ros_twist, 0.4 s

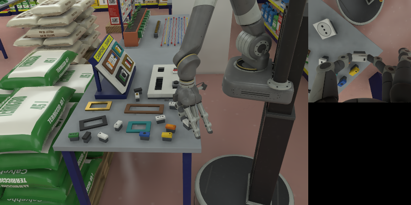R 281 303 75, -2 4 -100, -76 64 4, 38, tips 0 -32 176, 30 113 166, 0 30 178, -30 113 167. Base. Camera 57 1186 773, 33 -77 -55, -94 -35 -7

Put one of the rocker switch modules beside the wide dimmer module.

twist: {linear: {x: 0.076, y: -0.180, z: 0.116}, angular: {x: 0.06, y: -0.02, z: -1.11}}
gripper: {position: 0.024}
thumb: {thumb_x: 0.000, thumb_y: 0.000, thumb_z: 0.000}
index: {index_x: 0.000, index_y: -0.020, index_z: 0.011}
middle: {middle_x: 0.000, middle_y: 0.000, middle_z: 0.000}
ring: {ring_x: 0.000, ring_y: -0.020, ring_z: 0.011}
cmd_vel: {linear: {x: 0.000, y: 0.000}, angular: {z: 0.000}}
